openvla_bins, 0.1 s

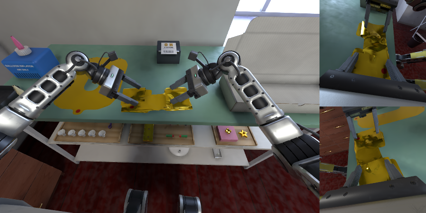R 54 -50 514, -77 39 51, 3 -77 64, 67. L -91 -48 511, 79 41 46, -3 77 -64, 80. Base. Camera 405, 0 -64 -77

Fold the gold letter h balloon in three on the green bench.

128 133 134 128 128 128 156 128 133 134 128 128 128 184 128 128 128
